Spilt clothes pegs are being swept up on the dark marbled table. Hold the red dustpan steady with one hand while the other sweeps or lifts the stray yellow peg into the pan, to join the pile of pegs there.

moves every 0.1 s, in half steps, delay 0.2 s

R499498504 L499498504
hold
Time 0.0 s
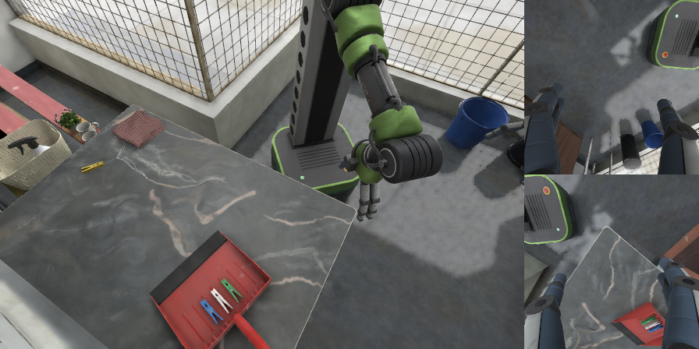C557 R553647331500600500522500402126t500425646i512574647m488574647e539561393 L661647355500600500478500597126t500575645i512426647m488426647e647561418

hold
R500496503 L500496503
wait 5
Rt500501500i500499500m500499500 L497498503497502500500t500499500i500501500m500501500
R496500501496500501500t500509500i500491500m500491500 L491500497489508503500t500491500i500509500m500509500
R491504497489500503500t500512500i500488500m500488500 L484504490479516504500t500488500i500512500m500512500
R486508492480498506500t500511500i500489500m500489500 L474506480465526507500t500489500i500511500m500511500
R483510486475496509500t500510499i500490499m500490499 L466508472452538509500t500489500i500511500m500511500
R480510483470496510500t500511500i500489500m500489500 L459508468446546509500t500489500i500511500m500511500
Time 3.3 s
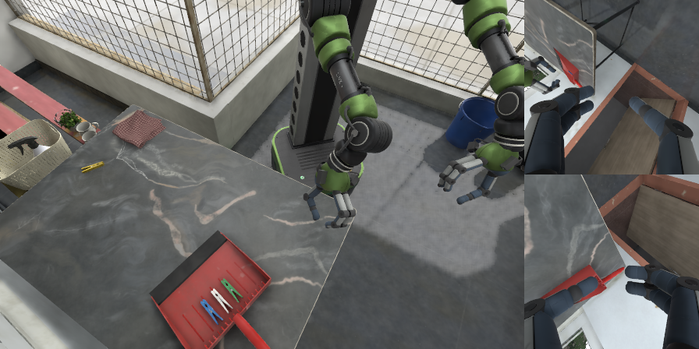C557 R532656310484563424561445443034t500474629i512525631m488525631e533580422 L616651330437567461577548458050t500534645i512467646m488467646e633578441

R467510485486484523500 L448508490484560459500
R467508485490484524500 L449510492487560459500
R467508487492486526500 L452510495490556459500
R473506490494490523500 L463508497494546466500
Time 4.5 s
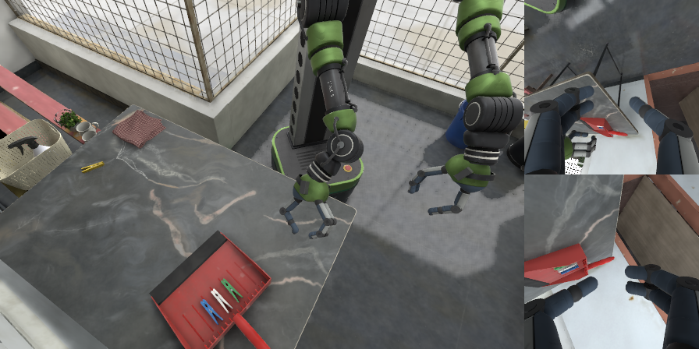C557 R522659305484549414582458461034t500474629i512525631m488525631e532579419 L600655328455589487546510412050t500534645i512467646m488467646e626573431

R500496503 L500496503
L501496504
R500496506
hold
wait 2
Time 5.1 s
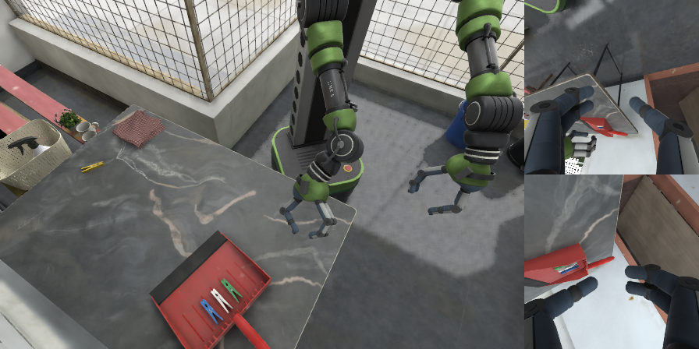C557 R522659305484549414582458461034t500474629i512525631m488525631e532579419 L600655328455588487546510412050t500534645i512467646m488467646e626573432

hold
R501496501 L500496503
Re501506499 Le501504499
Re500512503 Le501512501
Re499522507 Le501520501
R500496503e499528510 Le501526504
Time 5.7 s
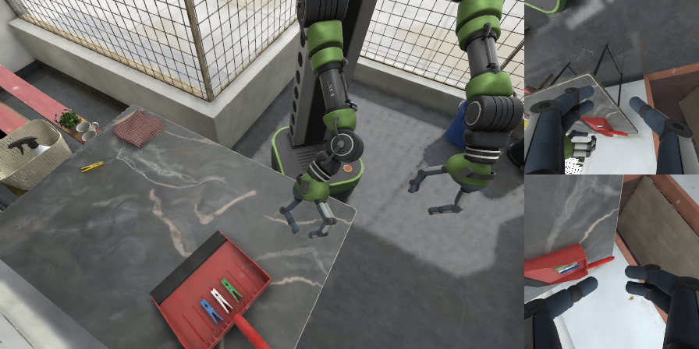C557 R522659305484549414582458461034t500474629i512525631m488525631e531580420 L600655328455589487546510412050t500534645i512467646m488467646e626574432

Re497534514 Le501530504
Re497538514 Le501536507
Re497542514 Le501540507
Re497548517 Le501544507
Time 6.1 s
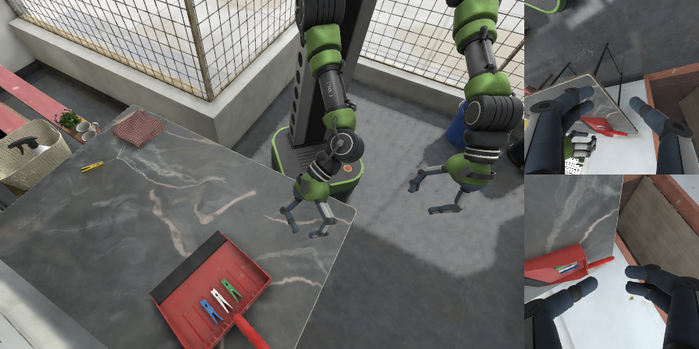C557 R522659305484549414582458461034t500474629i512525631m488525631e531586423 L600655328455588487546510412050t500534645i512467646m488467646e626579434

Re497552517 Le501548507
Re497554517 L501496501e501552504
R501496501e497556514 Le501554504
Re499556513 Le501554504
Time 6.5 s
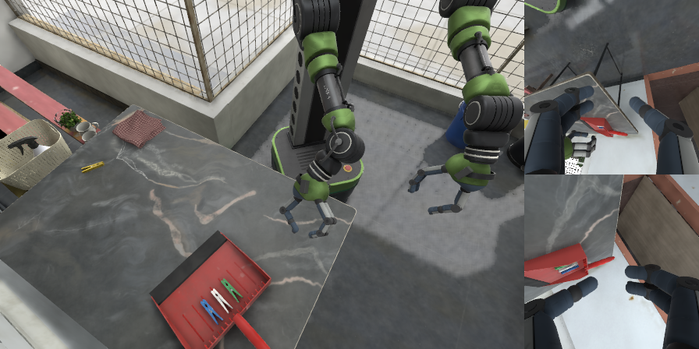C557 R522658305484549414582458461034t500474629i512525631m488525631e530594426 L600655328455589487546510412050t500534645i512467646m488467646e627588436

Re499556510 Le501554501
Re499556510 Le500552500
Re499556507 Le501552499
Re499554507 Le500552497
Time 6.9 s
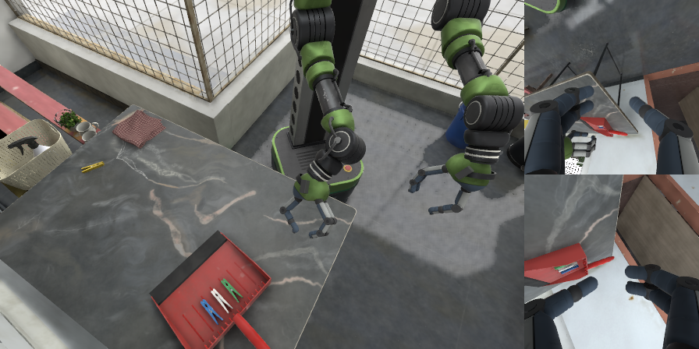C557 R522658305484549414582458461034t500474629i512525631m488525631e530604429 L600654328455588486546510412050t500534645i512467646m488467646e627597437

Re499554504 Le501550496
Re500552503 Le500550494
Re500552500 Le500548494
Re500552500 Le500548492
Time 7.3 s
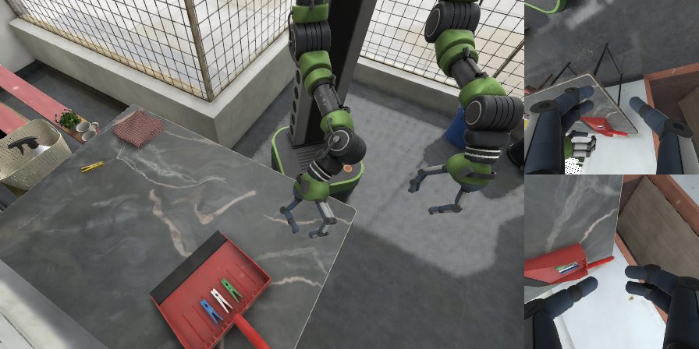C557 R522658305484549414582458461034t500474629i512525631m488525631e529614431 L600654328455588487546510412050t500534645i512467646m488467646e627606437

Re501552499 Le500548492
Re500552497 Le499548490
Re501552496 L500500503e500546489
Re501550496 Le500546489
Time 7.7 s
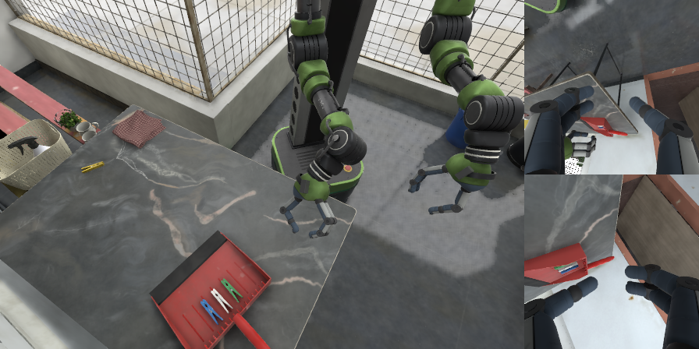C557 R522658305484549414582458461034t500474629i512525631m488525631e529623431 L600654328455588486546510412050t500534645i512467646m488467646e627615436

Re501548493 Le499544487
Re501542493 Le500536489
Re501534493 Le500528489
Re501526493 Le499522490
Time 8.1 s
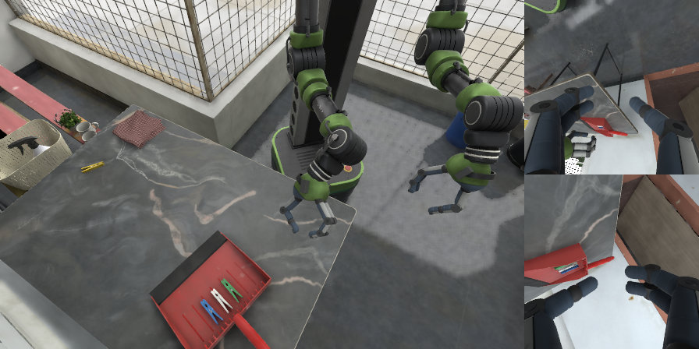C557 R522658305484549414582458461034t500474629i512525631m488525631e529631431 L600655328455588487546510412050t500534645i512467646m488467646e627622435

R500500503
Re501516496 Le501512493
L500500503
hold
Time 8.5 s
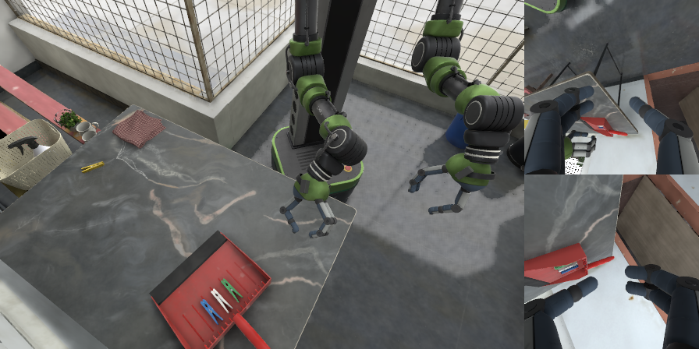C557 R522658305484549414582458461034t500474629i512525631m488525631e529635430 L600654328455588487546510412050t500534645i512467646m488467646e626626434

hold
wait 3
Re501506496 Le500504494
Re501512493 L501498501e500510494
Re501516493 Le500514492
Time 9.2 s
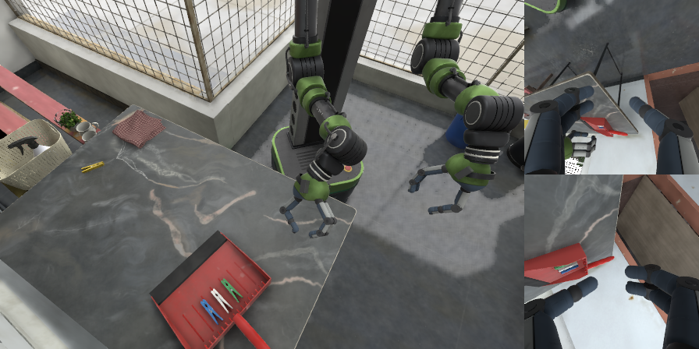C557 R522658305484549414582458461034t500474629i512525631m488525631e529636430 L600655328455588487546510412050t500534645i512467646m488467646e626627434

Re501520493 Le500516492
R501496501e503524491 Le499520490
Re501528490 Le500524489
Re503532489 Le499528487
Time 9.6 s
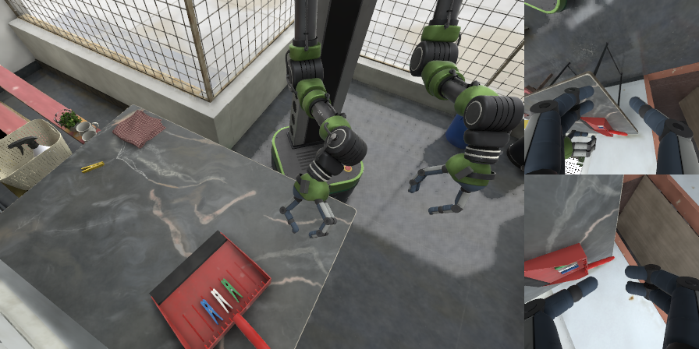C557 R522659305484549414582458461034t500474629i512525631m488525631e530639430 L600655328455588487546510412050t500534645i512467646m488467646e626630433

Re503536489 Le498530484
Re503540486 Le500532483
Re503542486 Le498534482
Re503544483 Le498536482
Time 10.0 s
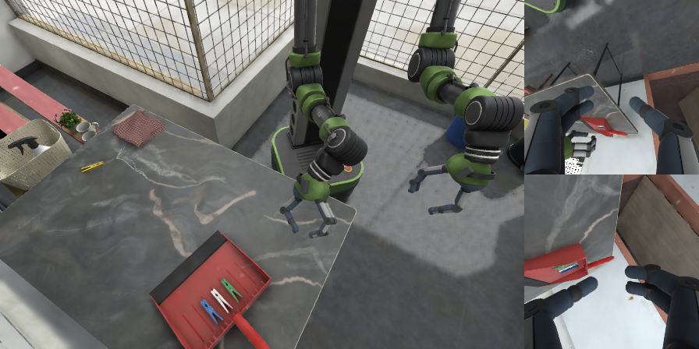C557 R522658305484549414582458461034t500474629i512525631m488525631e530645428 L600655328455588487546510412050t500534645i512467646m488467646e626635431

Re504544482 Le498536479
Re503544480 Le498536479
Re504544479 Le498536479
Re504544479 Le498536476
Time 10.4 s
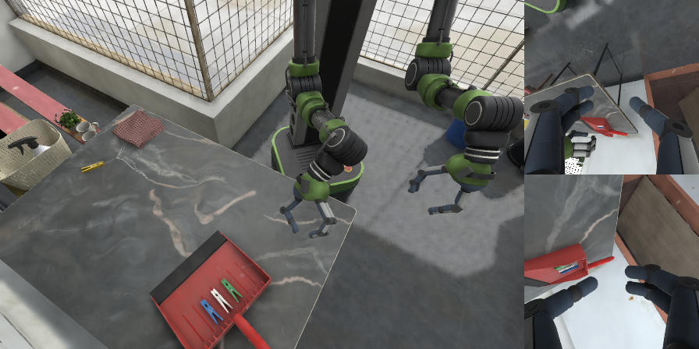C557 R522658305484549414582458461034t500474629i512525631m488525631e530653426 L600654328455588486546510412050t500534645i512467646m488467646e626641428

Re506544477 Le498536476
Re504544476 Le498534476
Re504542476 Le498534476
Re505542475 Le498532476
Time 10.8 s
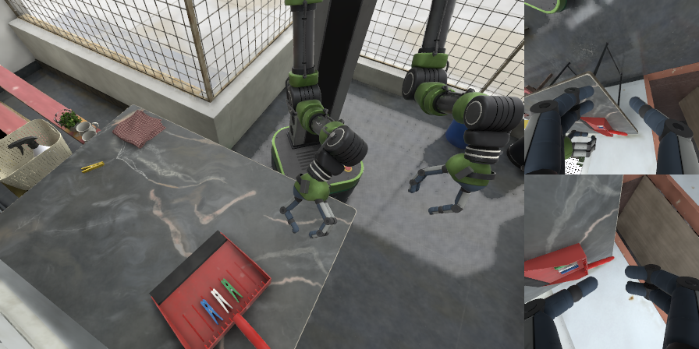C557 R522658305484549414582458461034t500474629i512525631m488525631e531661423 L600655328455588487546510412050t500534645i512467646m488467646e625648425

Re505540475 Le498532476
Re505540475 Le497530475
Re504540473 Le498530476
Re505538472 Le498530473
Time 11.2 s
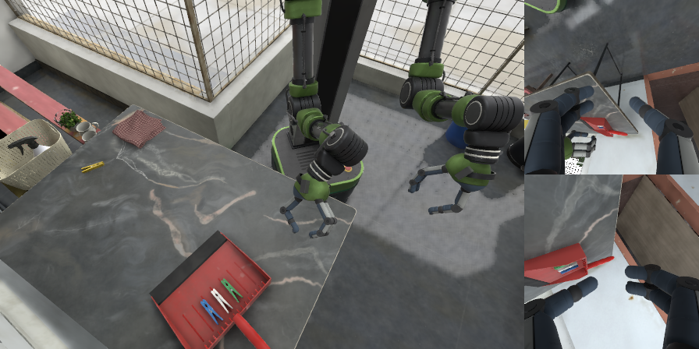C557 R522658305484549414582458461034t500474629i512525631m488525631e532668419 L600654328455588486546510412050t500534645i512467646m488467646e625654421

Re505538472 Le498528473
Re505538472 Le498528473
Re505532475 Le500524477
Re504526479 Le498518482
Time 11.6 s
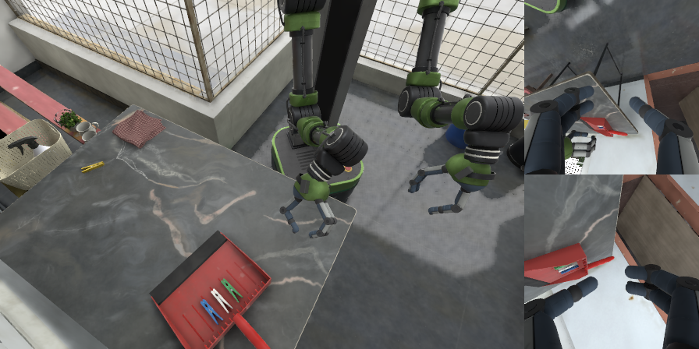C557 R522658305484549414582458461034t500474629i512525631m488525631e532675414 L600654328455588487546510412050t500534645i512467646m488467646e624659417

R500498503e503518483 Le500514486
R500500503e503514486 L500500503e500510489
Re503512489 Le500508492
hold
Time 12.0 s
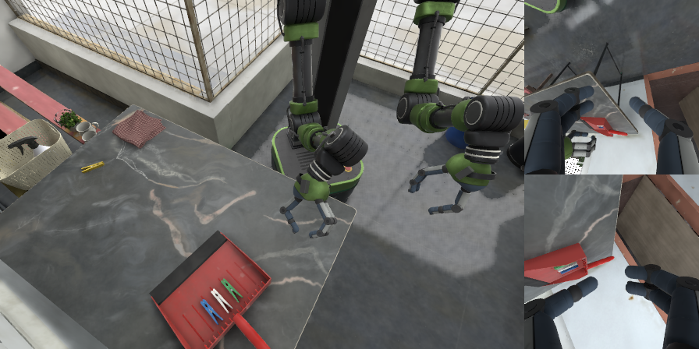C557 R522658305484549414582458461034t500474629i512525631m488525631e533679411 L600654328455588487546510412050t500534645i512467646m488467646e624662414

hold
hold
R490504493506502500500 L482504493496504501500
R479508482511504500500 L459508482494506503500
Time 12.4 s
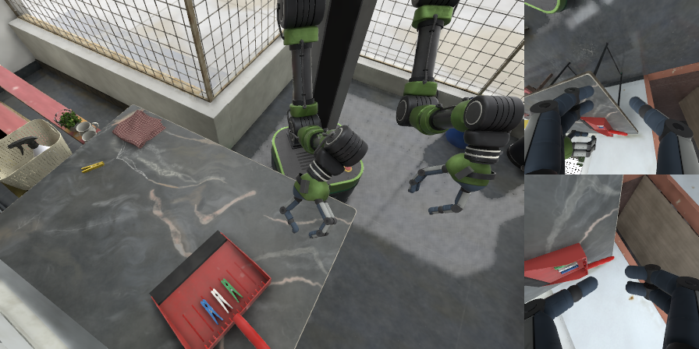C557 R522658305484549414582458461034t500474629i512525631m488525631e533680411 L600654328455588487546510412050t500534645i512467646m488467646e624662413

R462512465518506498500 L423512467487510504500
R449516455524508498500 L401514455483512506500
R442520448528510497500 L385516448482514507500
R439520445530510498500 L381516447482514507500
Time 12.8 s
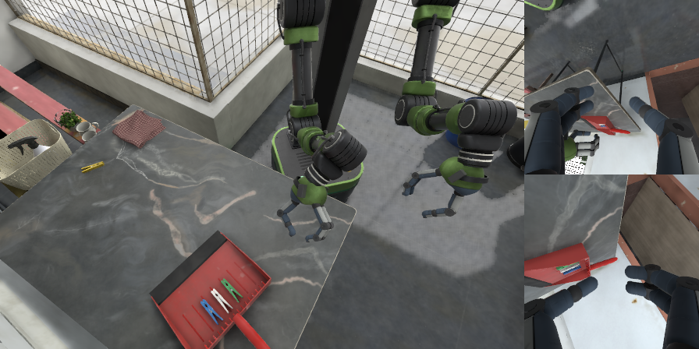C557 R518660301482555418581460456034t500474629i512525631m488525631e532676404 L592656324453587485542507410050t500534645i512467646m488467646e620662413

R439520445531510497500 L381516447479514507500
R439518445531508497500 L381516447479514507500
R440518447530510496500 L381516447479516507500
R440518447528510497500 L381514447479516507500
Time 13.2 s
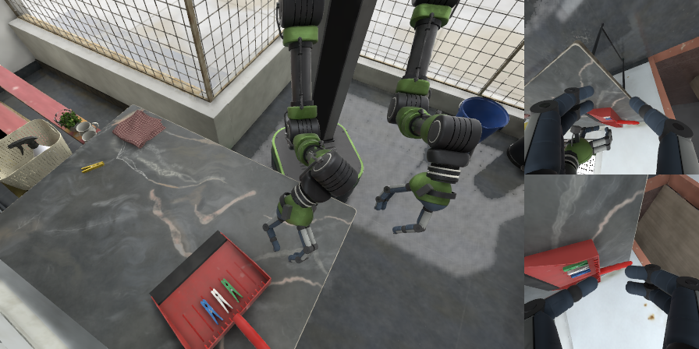C557 R507664291479569430577468445034t500474629i512525631m488525631e528666392 L572659314449583480534498406050t500534645i512467646m488467646e612659413

R442520445528510497500 L384516447479514507500
R445518448527508498500 L389514450480514509500
R454514458523506500500 L409512458483510506500
R467508473517506500500 L433508471487508504500
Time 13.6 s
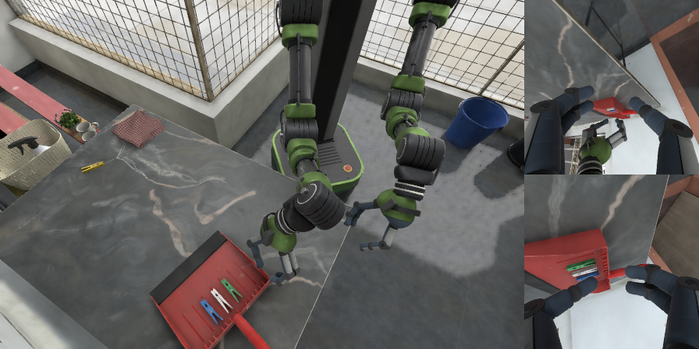C557 R497668282477580445573477436034t500474629i512525631m488525631e523651380 L551662305444579476526489404050t500534645i512467646m488467646e605652410

R483504486 L465502485492504503500
L486498494
hold
hold
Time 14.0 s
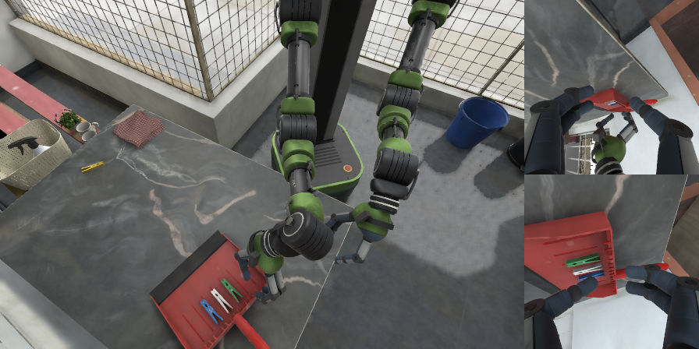C557 R491671277476585454571483432034t500474629i512525631m488525631e521642375 L540663299441576473522483404050t500534645i512467646m488467646e601648408

hold
R501516504
R506534506
R509556503500500497500
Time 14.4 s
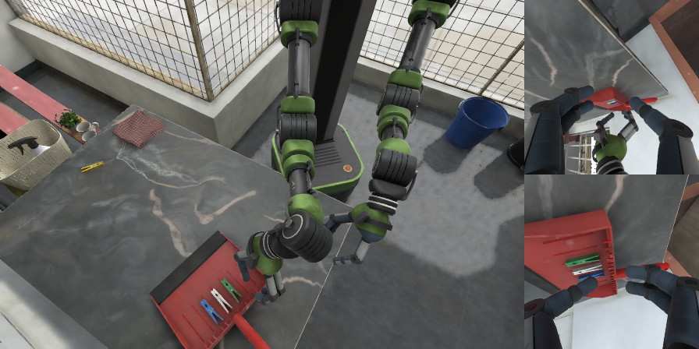C557 R491671277476585453571483432034t500474629i512525631m488525631e521643375 L540663299440576473522483404050t500534645i512467646m488467646e601648408

R511564500
R510560499
R508548500t500504500i500496500m500496500
R506532500t500505500i500495500m500495500
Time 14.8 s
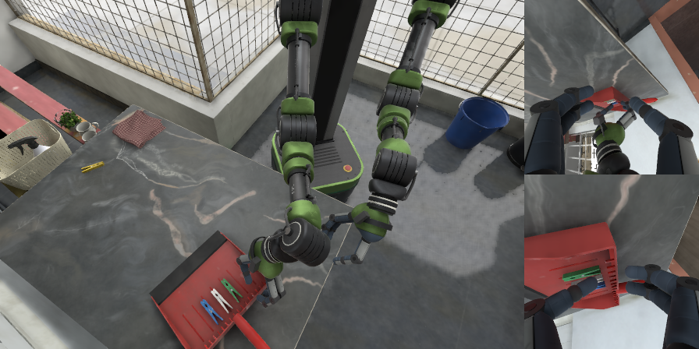C557 R492681277477586454571482432034t500474629i512525631m488525631e521645376 L540663299440576473522483404050t500534645i512467646m488467646e601648408

R504520501t500505500i500495500m500495500
R504510501t500505500i500495500m500495500
Rt500505500i500495500m500495500
Rt500505500i500495500m500495500
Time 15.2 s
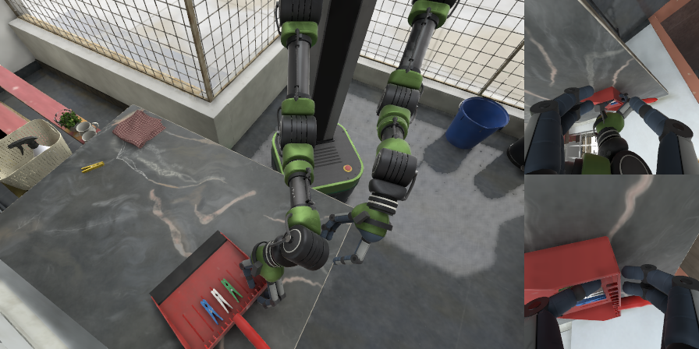C557 R493686276477585454571482432023t500479629i512519631m488519631e522646376 L540663299440576473522483404050t500534645i512467646m488467646e601648408

Rt500505500i500495500m500495500
Rt500505500i500495500m500495500
Rt500505500i500495500m500495500
Rt500505500i500495500m500500499
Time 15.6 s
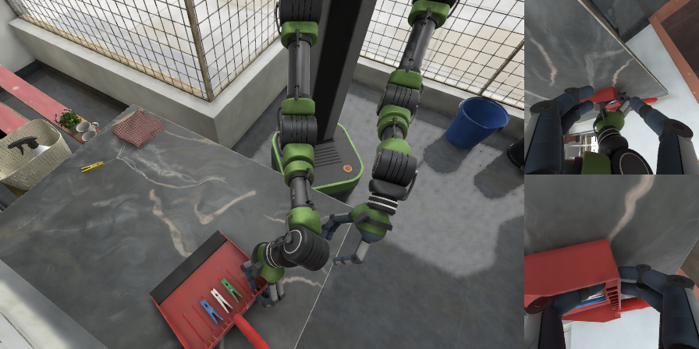C557 R493687276477585454571482432011t500486629i512514631m488514631e522646376 L540663299440576473522483404050t500534645i512467646m488467646e601648408

Rt500505500i500495500m500501500
Rt500505500i500495500
Rt500505500i500499500m500501500
Rt500502498i500498498m500497499
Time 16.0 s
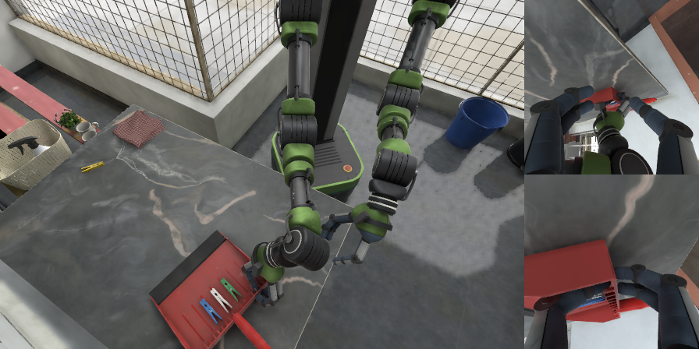C557 R493687276477585454571482432003t500491629i512509631m488513631e522646376 L540663299440576473522483404050t500534645i512467646m488467646e601648408

Rt500506495i500494496m500493497
R500498511500496500500t500510491i500490493m500490495
R500496525500492500500i500490494
R500496548499484501500t500510493i500490495m500492496
R500494571499476501500
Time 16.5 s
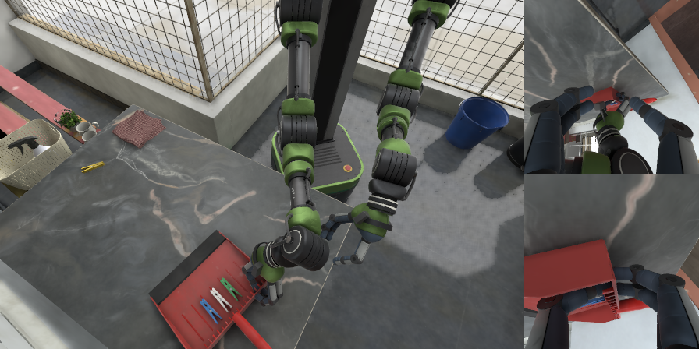C557 R493687277477586453572482433000t500494627i512507630m488510629e521648378 L540663299440576473522483404050t500534645i512467646m488467646e601648408

R499496589500470500500
R498496596500466500500m500492496
R496496598500466500500
R495496596500466500500
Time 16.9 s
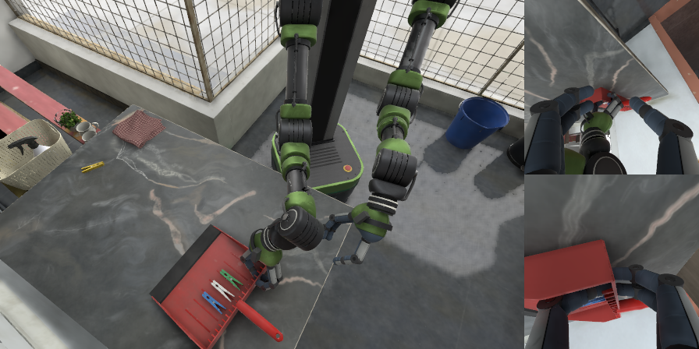C557 R493687288484585450580482443000t500494627i512507630m488510629e520664390 L540663299440576473522483404050t500534645i512467646m488467646e601648408

R494496595500466500500
R492496593500466500500
R493496592499466501500
R492496591499468501500
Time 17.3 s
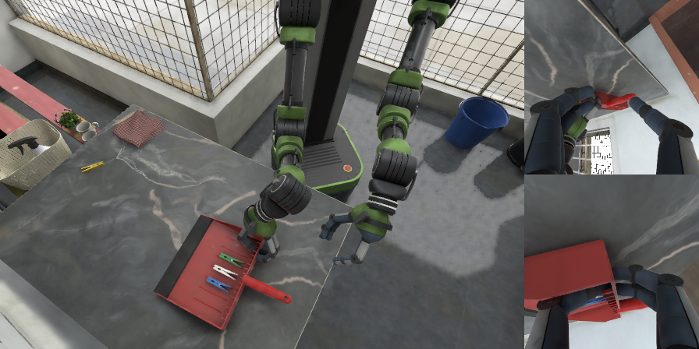C557 R492687304495585448590482461000t500494627i512507630m488510629e519676405 L540663299440576473522483404050t500534645i512467646m488467646e601648408

R491498589501468501500
R489498588501468501500
R489498588500466500500
R488496586500466500500
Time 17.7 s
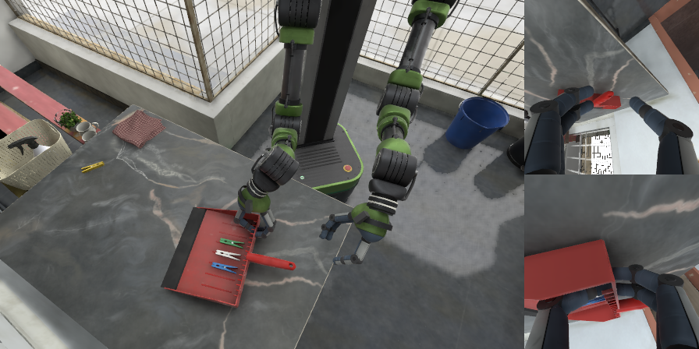C557 R491687319505585448596482479000t500494627i512507630m488510629e517684418 L540663299440576473522483404050t500534645i512467646m488467646e601648408

R491496575500470500500
R492496557500478500500
R496498538500486500500
hold
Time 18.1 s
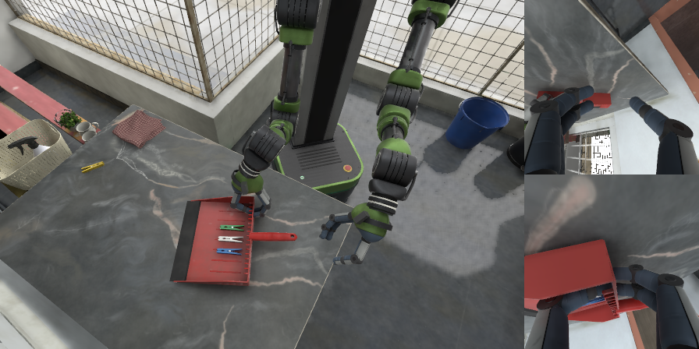C557 R489686333514585450598482498000t500494627i512507630m488510629e516688428 L540663299440576473522483404050t500534645i512467646m488467646e601648408

hold
hold
hold
Rt500505497i500495497m500496498
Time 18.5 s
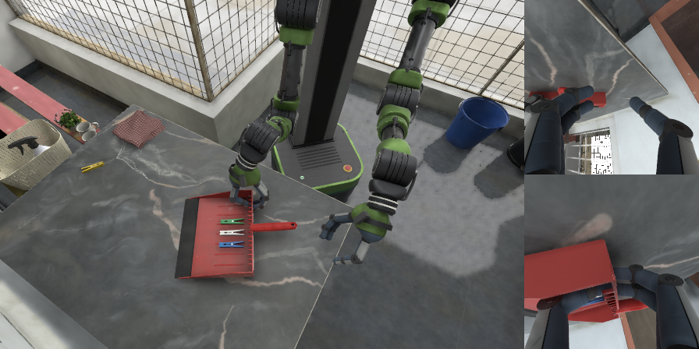C557 R489687336517585451598482502000t500492628i512507631m488510630e516688430 L540663299440576473522483404050t500534645i512467646m488467646e601648408

Rt500499500i500499500m500499500
Rt500499500i500501500m500501500
Rt500498500i500503500m500503500
Rt500497499i500504499m500504499
Rt500491500i500509500m500508500
Rt500485500i500513500m500512500
R500498503t500488501m500509501
hold
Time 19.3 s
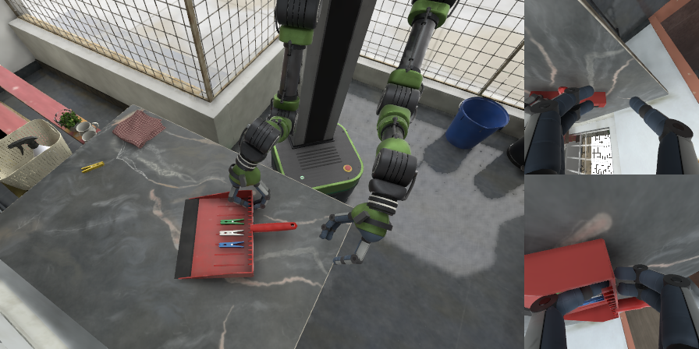C557 R489686336517585450598482502016t500483628i512516630m488518630e516688430 L540663299440576473522483404050t500534645i512467646m488467646e601648408

Rt500497501
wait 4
R501494501 L499498504
R499486501 L493498507500502500500
R496474501 L485496513
